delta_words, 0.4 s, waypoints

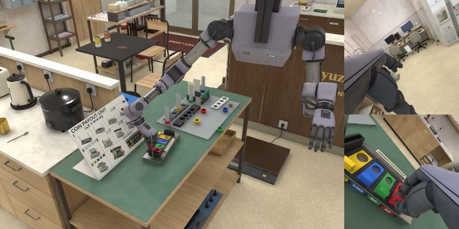R -147 1049 1352, -6 99 -12, 93 2 -36, 4, tips 15 37 124, 21 57 125, 5 56 125, -12 43 56, -28 41 51. L 529 749 952, -16 94 -29, 35 33 88, 96, tips 15 12 123, 26 -105 124, 5 -106 125, -16 -106 122, -40 -102 103. Base. Camera 1116, -1 53 84, 100 3 0

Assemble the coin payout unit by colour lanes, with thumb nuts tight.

R left 1 down 5 near 1 tipaway 2 tipright 2 close 4t504528487i499483493m500487493r500500500l500499501 L right 0 B500500500
